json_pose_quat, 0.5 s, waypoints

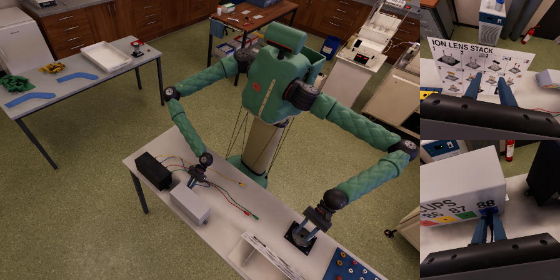R 794 64 51, 71 9 -69, 13 -99 0, 14. L 663 686 335, 74 -1 -67, -1 -100 0, 36. Base. Camera 1249 609 1326, -49 -44 -75, -73 67 8
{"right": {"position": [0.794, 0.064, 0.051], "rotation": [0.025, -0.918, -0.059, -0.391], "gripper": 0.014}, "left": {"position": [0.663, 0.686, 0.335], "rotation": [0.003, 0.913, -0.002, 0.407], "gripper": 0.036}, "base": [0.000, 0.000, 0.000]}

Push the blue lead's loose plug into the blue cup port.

{"right": {"position": [0.810, 0.065, 0.051], "rotation": [0.026, -0.917, -0.058, -0.395], "gripper": 0.000}, "left": {"position": [0.664, 0.686, 0.335]}}
